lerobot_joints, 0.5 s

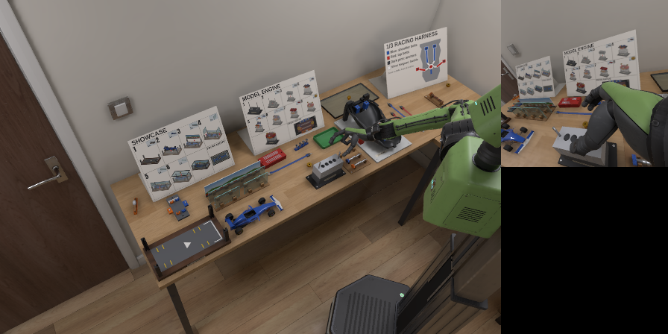R joints -34 61 93 2 122, 419 -425 170, 49 59 -64, 76 -65 -1, 72, tips 15 3 124, 24 90 126, 6 91 126, -10 40 66. Torso joints 858. Base. Camera 424 805 1447, 20 -61 -77, -95 -31 0
{"j1.pos": -33.8, "j2.pos": 61.2, "j3.pos": 93.3, "j4.pos": 2.0, "j5.pos": 122.4, "grip.pos": 75, "thumb_x.pos": 14.9, "thumb_y.pos": 3.0, "thumb_z.pos": 124.5, "index_x.pos": 23.9, "index_y.pos": 90.1, "index_z.pos": 125.6, "middle_x.pos": 6.3, "middle_y.pos": 90.7, "middle_z.pos": 125.8, "ring_x.pos": -9.9, "ring_y.pos": 40.1, "ring_z.pos": 65.6, "t1.pos": 857.5, "forward.pos": 0.0, "left.pos": 0.0, "turn_left.pos": 0.0}

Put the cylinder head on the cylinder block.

{"j1.pos": -27.3, "j2.pos": 54.4, "j3.pos": 100.1, "j4.pos": -21.1, "j5.pos": 127.6, "grip.pos": 76, "thumb_x.pos": 15.0, "thumb_y.pos": 3.2, "thumb_z.pos": 124.5, "index_x.pos": 23.8, "index_y.pos": 90.5, "index_z.pos": 125.5, "middle_x.pos": 6.2, "middle_y.pos": 91.1, "middle_z.pos": 125.8, "ring_x.pos": -9.9, "ring_y.pos": 40.7, "ring_z.pos": 65.2, "t1.pos": 857.6, "forward.pos": 0.2, "left.pos": 0.0, "turn_left.pos": 0.0}
